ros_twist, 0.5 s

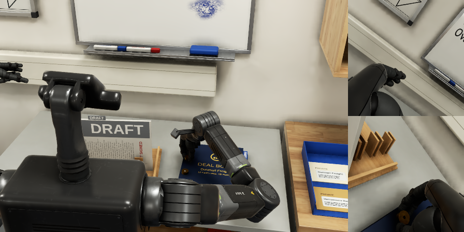R 550 -216 929, -1 0 -100, 89 45 -1, 17, tips 14 31 124, 24 63 125, 7 64 125, -10 40 59, -21 40 54. L 527 340 1252, 50 -81 -30, -85 -52 -1, 96, tips 15 12 123, 21 -106 124, 4 -106 125, -13 -107 122, -28 -104 102. Base. Camera -687 -277 1823, 86 8 -50, 9 -100 -1

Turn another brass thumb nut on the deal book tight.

right_twist: {linear: {x: 0.001, y: 0.001, z: 0.000}, angular: {x: 0.00, y: -0.02, z: -0.80}}
right_gripper: {position: 0.019}
right_thumb: {thumb_x: -0.004, thumb_y: -0.024, thumb_z: 0.006}
right_index: {index_x: 0.002, index_y: 0.014, index_z: 0.003}
right_middle: {middle_x: 0.000, middle_y: 0.011, middle_z: 0.003}
right_ring: {ring_x: 0.000, ring_y: -0.001, ring_z: 0.002}
right_little: {little_x: -0.002, little_y: 0.000, little_z: 0.000}
left_twist: {linear: {x: 0.001, y: 0.002, z: -0.001}, angular: {x: 0.00, y: 0.00, z: 0.00}}
left_gripper: {position: 0.096}
left_thumb: {thumb_x: 0.000, thumb_y: 0.000, thumb_z: 0.000}
left_index: {index_x: 0.000, index_y: 0.000, index_z: 0.000}
left_middle: {middle_x: 0.000, middle_y: 0.000, middle_z: 0.000}
left_ring: {ring_x: 0.000, ring_y: 0.000, ring_z: 0.000}
left_little: {little_x: 0.000, little_y: 0.000, little_z: 0.000}
cmd_vel: {linear: {x: 0.000, y: 0.000}, angular: {z: 0.000}}
